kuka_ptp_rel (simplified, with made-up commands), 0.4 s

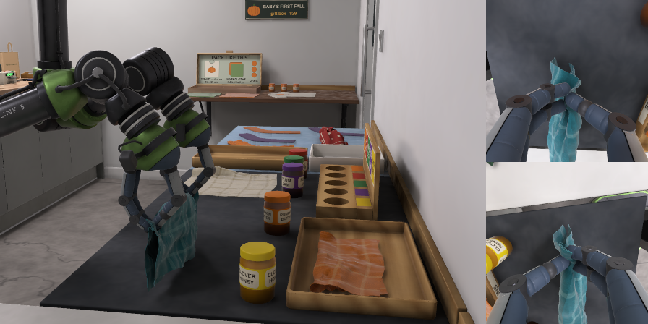R joints -20 -17 128 -15 -73 -159, 399 -133 120, 1 -1 -100, -100 2 -1, 0, tips 0 -6 141, 12 7 144, -12 13 147. L joints -32 -11 123 -20 -77 -150, 403 60 120, 1 0 -100, 100 -2 1, 0, tips 0 7 142, 12 -5 145, -12 -7 144. Torso joints 682. Base. Camera 675 -931 399, -16 96 -21, 99 16 0

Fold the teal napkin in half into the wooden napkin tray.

R: PTP_REL {A1 1.51, A2 12.84, A3 -3.00, A4 0.50, A5 -6.42, A6 -3.53}
R: SET_index({index_x 0.0, index_y -1.2, index_z 0.3})
R: SET_middle({middle_x 0.0, middle_y -1.8, middle_z -0.6})
L: PTP_REL {A1 6.54, A2 10.47, A3 -1.40, A4 3.36, A5 -4.51, A6 -8.26}
L: SET_thumb({thumb_x 0.0, thumb_y -1.1, thumb_z -0.5})
L: SET_index({index_x 0.0, index_y 1.2, index_z -0.3})
L: SET_middle({middle_x 0.0, middle_y 1.0, middle_z -0.6})
